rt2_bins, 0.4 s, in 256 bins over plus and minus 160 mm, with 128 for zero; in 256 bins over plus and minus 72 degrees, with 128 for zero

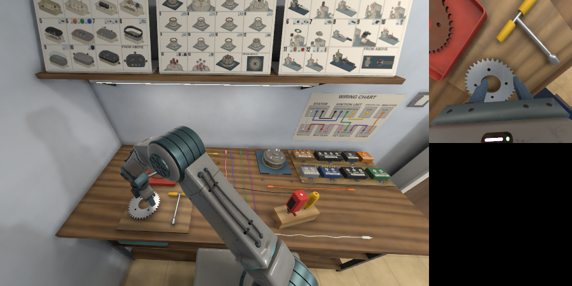R 371 478 75, 1 0 -100, -69 -72 -1, 56. Base. Head 2 41. Camera 7 154 760, 75 3 -66, 4 -100 0

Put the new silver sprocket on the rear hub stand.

0 108 128 116 128 129 133 125 128 128 128 128 128
